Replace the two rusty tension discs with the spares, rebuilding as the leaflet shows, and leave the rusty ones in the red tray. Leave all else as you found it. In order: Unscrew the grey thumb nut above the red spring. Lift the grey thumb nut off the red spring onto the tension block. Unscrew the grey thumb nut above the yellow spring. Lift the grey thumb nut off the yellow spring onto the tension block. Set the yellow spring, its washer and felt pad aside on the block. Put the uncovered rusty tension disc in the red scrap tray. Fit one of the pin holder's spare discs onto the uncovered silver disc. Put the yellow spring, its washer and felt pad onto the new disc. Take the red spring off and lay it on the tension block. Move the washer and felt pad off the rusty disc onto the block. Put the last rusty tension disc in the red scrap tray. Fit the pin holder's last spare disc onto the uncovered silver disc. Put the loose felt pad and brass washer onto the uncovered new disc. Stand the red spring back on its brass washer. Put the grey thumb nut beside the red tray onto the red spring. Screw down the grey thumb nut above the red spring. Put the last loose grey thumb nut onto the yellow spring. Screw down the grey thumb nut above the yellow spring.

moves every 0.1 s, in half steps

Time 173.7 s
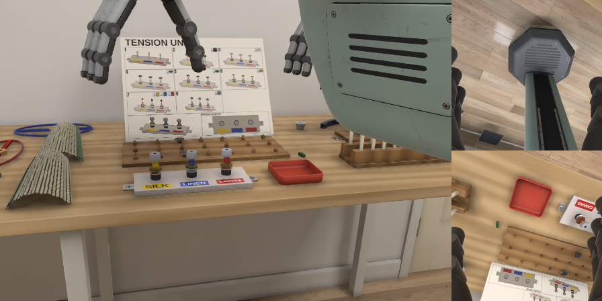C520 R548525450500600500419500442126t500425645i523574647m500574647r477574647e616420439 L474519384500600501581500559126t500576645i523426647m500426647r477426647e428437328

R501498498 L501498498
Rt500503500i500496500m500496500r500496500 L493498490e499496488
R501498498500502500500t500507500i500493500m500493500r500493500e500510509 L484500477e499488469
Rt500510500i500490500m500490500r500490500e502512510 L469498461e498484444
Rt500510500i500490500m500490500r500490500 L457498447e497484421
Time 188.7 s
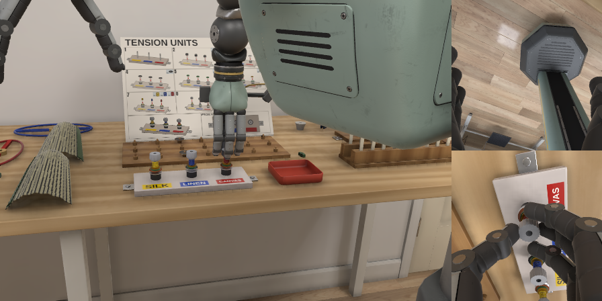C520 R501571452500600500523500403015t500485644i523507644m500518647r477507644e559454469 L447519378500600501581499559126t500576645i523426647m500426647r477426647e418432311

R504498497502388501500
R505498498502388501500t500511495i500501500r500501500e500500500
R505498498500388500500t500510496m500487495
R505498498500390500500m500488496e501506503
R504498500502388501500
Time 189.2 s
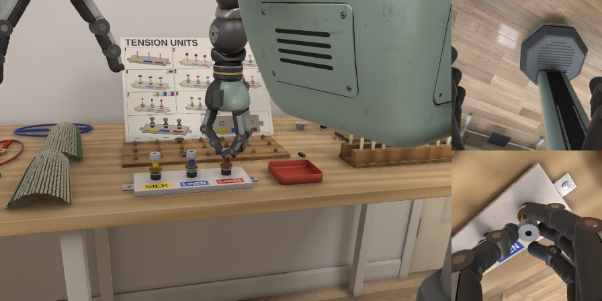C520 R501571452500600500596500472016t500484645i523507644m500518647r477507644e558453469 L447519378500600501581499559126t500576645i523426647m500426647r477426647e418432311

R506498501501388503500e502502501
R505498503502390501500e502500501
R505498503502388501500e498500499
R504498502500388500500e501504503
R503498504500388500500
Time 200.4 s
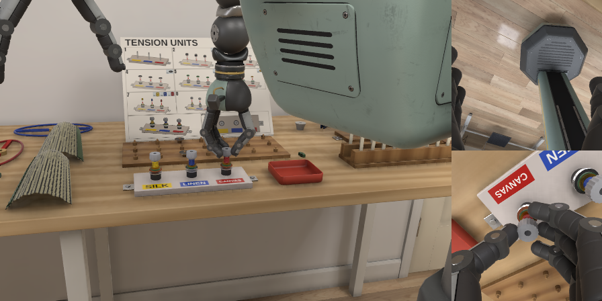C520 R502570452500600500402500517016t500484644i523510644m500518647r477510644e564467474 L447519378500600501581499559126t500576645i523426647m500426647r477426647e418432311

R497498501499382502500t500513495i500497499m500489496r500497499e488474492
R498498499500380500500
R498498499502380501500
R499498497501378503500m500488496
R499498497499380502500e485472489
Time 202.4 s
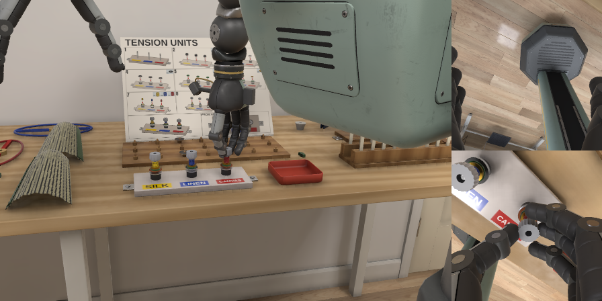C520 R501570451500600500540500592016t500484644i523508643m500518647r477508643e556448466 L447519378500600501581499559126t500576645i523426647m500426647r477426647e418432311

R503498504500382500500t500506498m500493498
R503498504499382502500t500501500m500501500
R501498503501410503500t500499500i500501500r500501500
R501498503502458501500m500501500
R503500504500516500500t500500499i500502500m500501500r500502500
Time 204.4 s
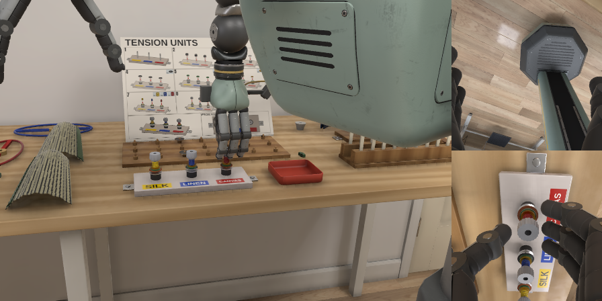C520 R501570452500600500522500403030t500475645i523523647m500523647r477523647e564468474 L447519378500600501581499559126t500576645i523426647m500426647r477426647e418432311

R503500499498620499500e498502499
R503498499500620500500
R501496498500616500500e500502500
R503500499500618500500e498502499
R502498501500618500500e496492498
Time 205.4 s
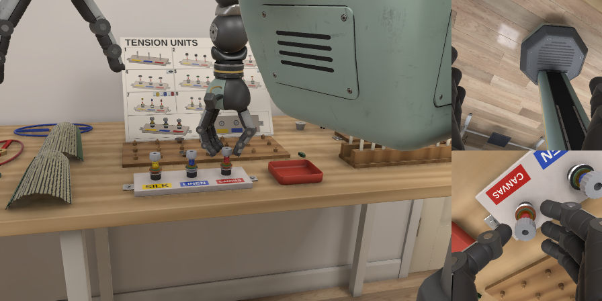C520 R501570452500600500410500543027t500476645i523521647m500521647r477521647e565469474 L447519378500600501581499559126t500576645i523426647m500426647r477426647e418432311

R503500499500592500500t500507500i500495500m500494500r500495500
R502498501500546500500i500495500m500494500r500495500
Rt500499500i500495500m500495500r500495500
Rt500503499i500499500m500498499r500499500
Rt500510497i500497499m500496498r500497499
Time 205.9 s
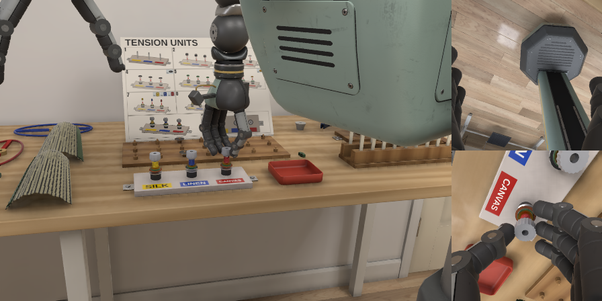C520 R501570452500600500427500569018t500480645i523515647m500516647r477515647e565470474 L447519378500600501581499559126t500576645i523426647m500426647r477426647e418432311

R501498498500472500500t500516494i500495498m500493497r500495498
R501498498502426501500t500517493i500494497m500492497r500494497
R500498500501394503500i500494498m500489497r500494498e492476494
R498498499499380502500t500515494m500488496
R498496499500378500500t500514495
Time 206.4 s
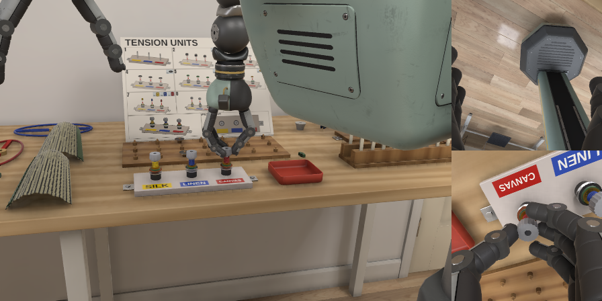C520 R502570452500600500400500494016t500484644i523508644m500517647r477508644e564467474 L447519378500600501581499559126t500576645i523426647m500426647r477426647e418432311

R498498499502380501500e489478495
R499498497499382502500m500487496
R499498497500380500500e488472492
R499498497500382500500m500486495
R502498496500380500500
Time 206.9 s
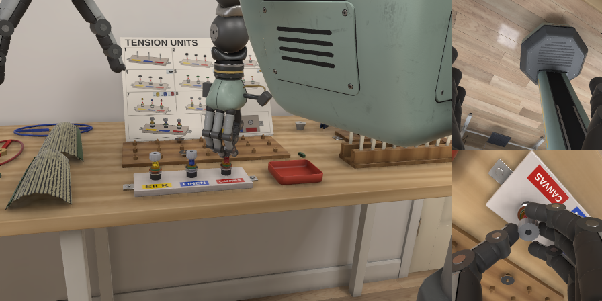C520 R501570452500600500461500408015t500484644i523508644m500518647r477508644e562460472 L447519378500600501581499559126t500576645i523426647m500426647r477426647e418432311

R502498496502382501500e487474490
R502498496501380503500
R504498497500382500500e486472487
R504498497500384500500
R504498497502384501500
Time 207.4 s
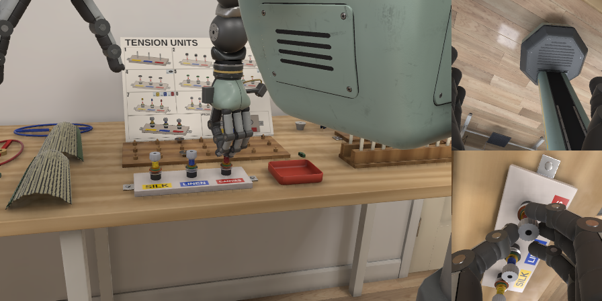C520 R501570452500600500566500425015t500484644i523508644m500518647r477508644e559453469 L447519378500600501581499559126t500576645i523426647m500426647r477426647e418432311

R504498500502384501500e483472485
R504498500500382500500
R504498500500384500500e495494496
R505498503501382503500
R505498503501382503500e502502501
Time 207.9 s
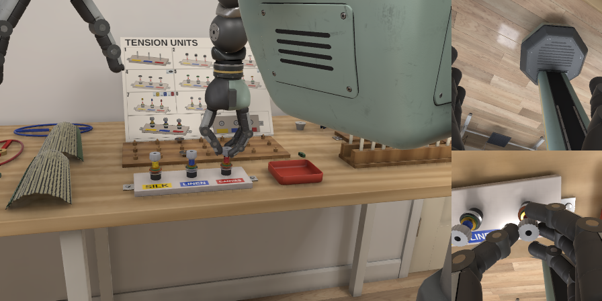C520 R501570451500600500596500527016t500484645i523508644m500518647r477508644e556448466 L447519378500600501581499559126t500576645i523426647m500426647r477426647e418432311

R505498503502384501500
R503498504502384501500e501504503
R503498504502382501500t500512495
R503498504501384503500e505506504
R502498505501384503500t500506498m500493498
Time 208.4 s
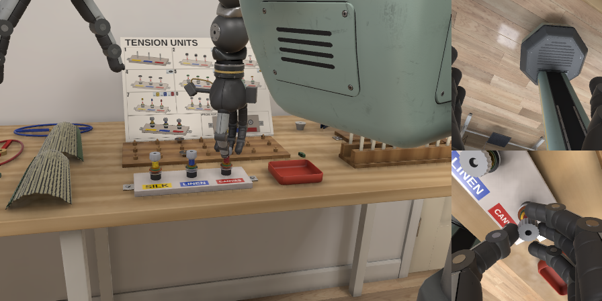C520 R502570451500600500518500598016t500484645i523508644m500518647r477508644e556448466 L447519378500600501581499559126t500576645i523426647m500426647r477426647e418432311

R500498504499382502500t500501500m500500501
R501498503500410500500t500500499i500501500m500501500r500501500
R499498502502456501500t500500499m500501500
R502500501500514500500t500500499i500502500m500501499r500502500
R502500501500572500500i500502500m500502500r500502500
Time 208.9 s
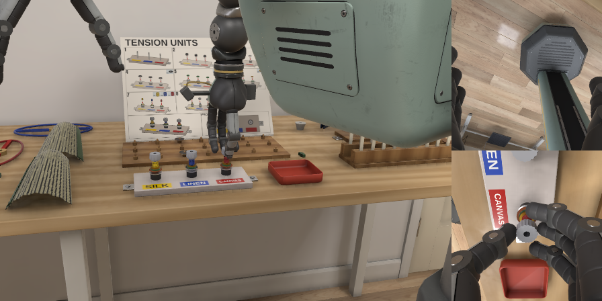C520 R501570452500600500481500598020t500481645i523509644m500519647r477509644e555446465 L447519378500600501581499559126t500576645i523426647m500426647r477426647e418432311

R502498501500606500500t500496500i500506501m500505500r500506501e525546527
R502498501500616500500t500493500i500511502m500505500r500511502
R504500502500616500500t500492500i500511502m500503499r500511502
R502498501500618500500t500496500i500508502r500508502
R501498498500616500500t500499500i500505501r500505501
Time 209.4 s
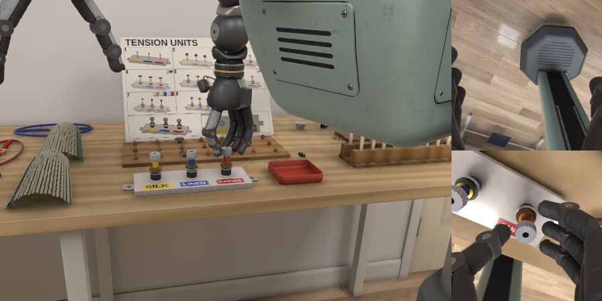C520 R501570452500600500579500562031t500474645i523521646m500523647r477521646e561456471 L447519378500600501581499559126t500576645i523426647m500426647r477426647e418432311

R501498498500616500500t500501500e506522507
R503498499500616500500
R503500499498614499500r500501500
R503500499498616499500
R503500499500618500500e501516503
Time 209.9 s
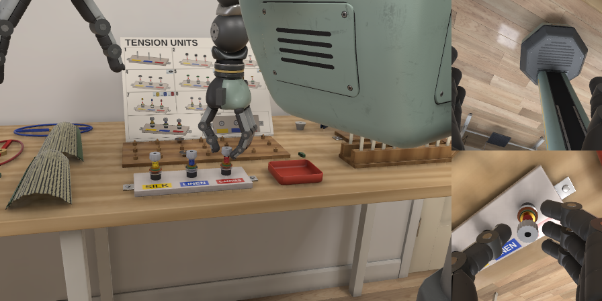C520 R501570452499600500591501457030t500475645i523522646m500523646r477523646e564463473 L447519378500600501581499559126t500576645i523426647m500426647r477426647e418432311

R501498498501616498500
R501498498498614499500e501516503
R503498499498616499500
R503498499500616500500
R502500501500616500500e503520504
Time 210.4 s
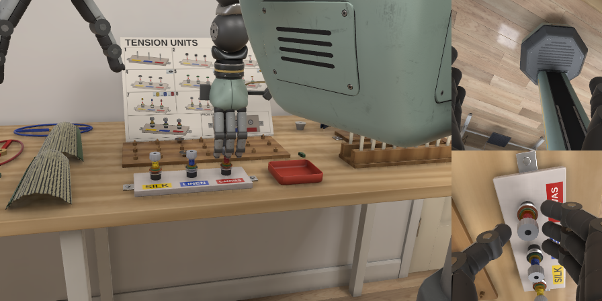C520 R501570452499600500503500400030t500475645i523522646m500523646r477523646e565468474 L447519378500600501581499559126t500576645i523426647m500426647r477426647e418432311

R503500499500616500500e496504498
R501498498500616500500e496494498
R501498498498616499500e496496498
R502496501498618499500
R503500499498616499500e498502499
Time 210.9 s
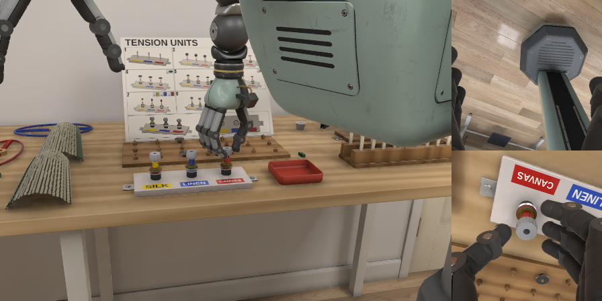C520 R501570452500600500412500452030t500475645i523522646m500523646r477523646e565469474 L447519378500600501581499559126t500576645i523426647m500426647r477426647e418432311

R503500499500614500500e496494498
R503498499500616500500
R503498499500616500500t500503500i500497500m500497500r500497500e498500499
R503500499500618500500t500507500i500495500m500493500r500493500e496494498
R501498498500592500500t500507500m500490500r500495500
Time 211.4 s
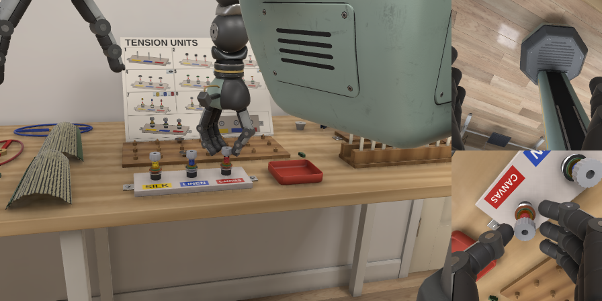C520 R501570452500600501417499555023t500479645i523519646m500519647r477519647e565468474 L447519378500600501581499559126t500576645i523426647m500426647r477426647e418432311

R503498499498544499500i500495500m500495500r500495500
Rt500499500i500495500m500495500r500495500
Rt500499500i500495500m500500499
Rt500507498i500499499m500496499r500499499
R501500498502472501500t500514495i500497498m500494498r500497498
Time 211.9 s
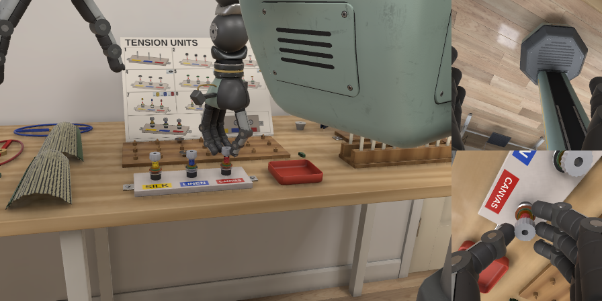C520 R501570452500600500421500561018t500480645i523514646m500516647r477514646e565469474 L447519378500600501581499559126t500576645i523426647m500426647r477426647e418432311

R501500498502426501500t500518493i500495498m500492498r500495498e493484497
R501498498499396502500i500496498m500491497
R500498500499384502500i500497499m500489496r500496499
R498498499502382501500i500498499m500487496e488474492
R498498499502382501500
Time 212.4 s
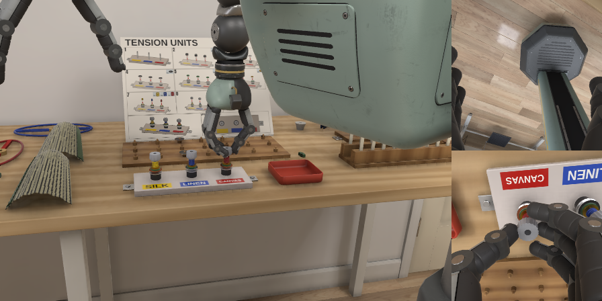C520 R502570452500600501405500468015t500484644i523509644m500517647r477508644e564464473 L447519378500600501581499559126t500576645i523426647m500426647r477426647e418432311

R499498497500382500500
R501498498500380500500t500514495i500499500e488474492
R501498498500382500500
R502498496500382500500e485472489
R502498496502384501500i500499500m500485495r500499500
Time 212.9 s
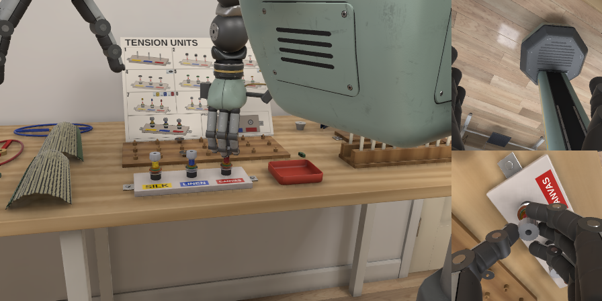C520 R501570452500600500487500401015t500484644i523508644m500518647r477508644e561457471 L447519378500600501581499559126t500576645i523426647m500426647r477426647e418432311

R502498496502382501500
R504498497500382500500e484472486
R505498498500384500500
R504498500502384501500e495492496
R504498500502384501500t500512495
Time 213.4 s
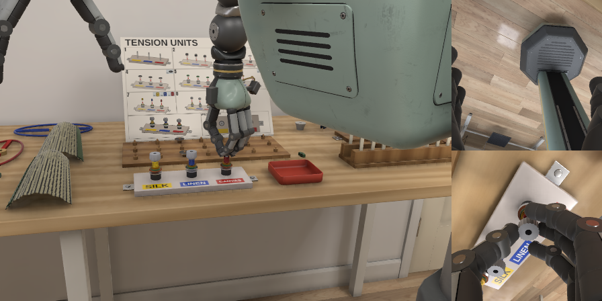C520 R501570452500600500583500445015t500484645i523508644m500518647r477507644e558451468 L447519378500600501581499559126t500576645i523426647m500426647r477426647e418432311

R504498500500386500500i500501500m500486495r500501500e501504503
R504498500500386500500t500511496i500501501
R505498503501384503500e502500501
R504498502501382503500e502502501
R504498502502384501500t500511496
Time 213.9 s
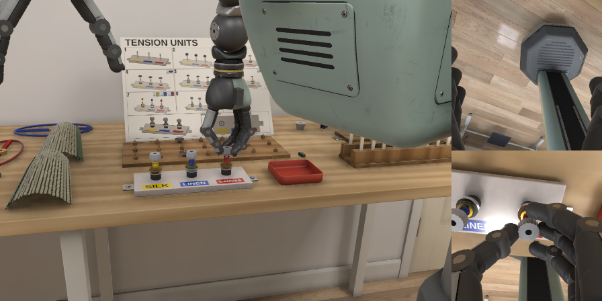C520 R501569451500600500587500549016t500484645i523509645m500518647r477508644e558451468 L447519378500600501581499559126t500576645i523426647m500426647r477426647e418432311

R503498504502386501500t500510496e500500500
R503498504500384500500
R503498504499384502500e503506504
R501498503501386503500t500510496i500501500
R501498503501384503500
